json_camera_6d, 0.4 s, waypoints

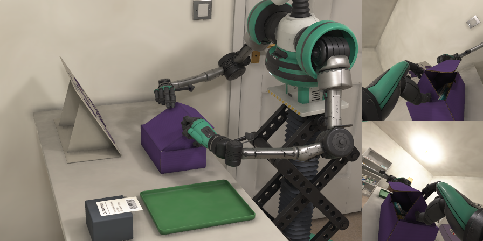R -37 -38 2135, 8 80 -59, -4 -59 -81, 44, tips 15 19 124, 23 78 125, 6 78 124, -10 40 64, -21 39 58. L 34 46 1942, -46 23 86, 45 89 0, 51, tips 15 -14 125, 23 -79 126, 6 -80 125, -10 -40 66, -21 -39 60. Base. Camera 900, 2 -93 -38
{"right": {"position": [-0.037, -0.038, 2.135], "rotation": [0.996, -0.088, 0.012, -0.043, -0.591, -0.805], "gripper": 0.044, "thumb": [0.015, 0.019, 0.124], "index": [0.023, 0.078, 0.125], "middle": [0.006, 0.078, 0.124], "ring": [-0.010, 0.040, 0.064], "little": [-0.021, 0.039, 0.058]}, "left": {"position": [0.034, 0.046, 1.942], "rotation": [0.762, -0.391, 0.516, 0.454, 0.891, 0.004], "gripper": 0.051, "thumb": [0.015, -0.014, 0.125], "index": [0.023, -0.079, 0.126], "middle": [0.006, -0.080, 0.125], "ring": [-0.010, -0.040, 0.066], "little": [-0.021, -0.039, 0.060]}, "base": [0.000, 0.000, 0.000]}

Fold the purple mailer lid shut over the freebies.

{"right": {"position": [-0.037, -0.037, 2.135], "rotation": [0.996, -0.088, 0.012, -0.042, -0.592, -0.805], "gripper": 0.031, "thumb": [0.015, 0.024, 0.124], "index": [0.023, 0.070, 0.125], "middle": [0.006, 0.071, 0.124], "ring": [-0.010, 0.040, 0.060], "little": [-0.021, 0.040, 0.055]}, "left": {"position": [0.033, 0.046, 1.942], "rotation": [0.762, -0.392, 0.516, 0.456, 0.890, 0.004], "gripper": 0.049, "thumb": [0.015, -0.014, 0.125], "index": [0.023, -0.076, 0.125], "middle": [0.006, -0.080, 0.125], "ring": [-0.010, -0.040, 0.066], "little": [-0.021, -0.039, 0.059]}, "base": [0.000, 0.000, 0.000]}
